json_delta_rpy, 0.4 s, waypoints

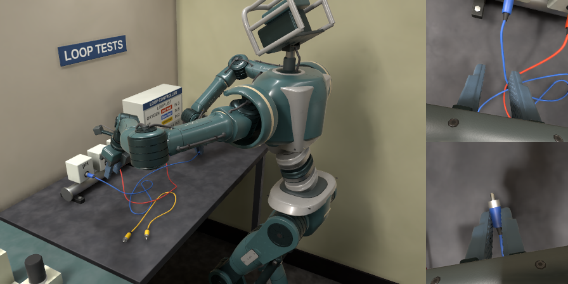R 459 -88 818, 10 -40 -91, -97 -23 -1, 12. L 442 396 930, 41 6 -91, 13 -99 0, 30. Base. Camera -452 1035 1524, 54 -73 -42, -80 -60 2

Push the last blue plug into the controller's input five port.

{"right": {"position": {"x": 18.5, "y": -11.9, "z": 18.7}, "rotation": {"roll": 0.0, "pitch": -0.1, "yaw": 14.0}, "grip": 0.00}, "left": {"position": {"x": 0.0, "y": -0.1, "z": 0.1}}, "base": {"forward": -0.1, "left": -0.1, "turn_left": 0.0}}
